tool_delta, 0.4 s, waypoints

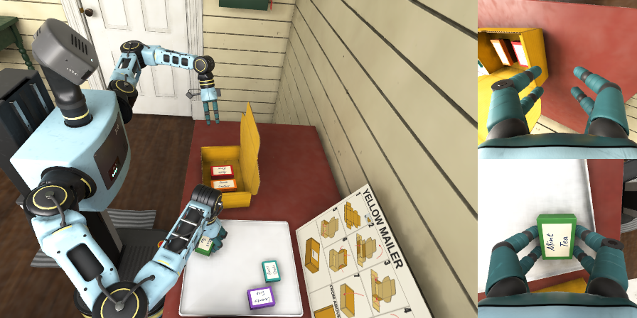R -43 792 432, 0 100 0, -95 0 32, 45, tips 18 -31 131, 19 30 131, -19 30 130, -19 -31 131. L -59 673 925, 19 91 -38, -8 40 91, 46, tips 18 31 131, 19 -31 131, -19 -31 131, -19 31 131. Base. Camera 1594, 5 69 72, 100 -8 0

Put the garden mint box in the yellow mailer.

R500500484500500500484t500514496i500476493m500477494r500525493 L500500500500500500501t500499500i500500500m500500500r500500500 B500500500
